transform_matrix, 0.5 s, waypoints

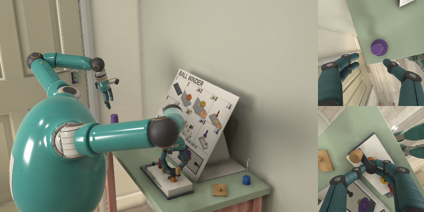R 387 -174 987, -1 -1 -100, -90 44 0, 17, tips 0 -18 145, 12 15 146, -12 16 147. L 253 489 1071, 22 22 -95, -23 -94 -27, 55, tips 0 37 145, 12 -35 147, -12 -36 147. Base. Camera -34 -1433 1722, 27 90 -33, 96 -29 -3
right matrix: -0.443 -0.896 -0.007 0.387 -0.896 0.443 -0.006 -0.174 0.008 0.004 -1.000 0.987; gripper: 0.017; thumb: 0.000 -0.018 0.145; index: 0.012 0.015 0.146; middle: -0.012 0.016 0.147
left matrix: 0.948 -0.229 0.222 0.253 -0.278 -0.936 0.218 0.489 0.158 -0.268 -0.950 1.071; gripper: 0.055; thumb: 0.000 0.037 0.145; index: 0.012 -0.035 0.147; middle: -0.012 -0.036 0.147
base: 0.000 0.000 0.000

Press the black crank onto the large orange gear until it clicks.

right matrix: -0.399 -0.917 0.017 0.389 -0.916 0.399 0.032 -0.176 -0.037 -0.003 -0.999 0.980; gripper: 0.002; thumb: 0.000 0.006 0.133; index: 0.012 -0.003 0.138; middle: -0.012 -0.006 0.137
left thumb: 0.000 0.037 0.146; middle: -0.012 -0.035 0.147
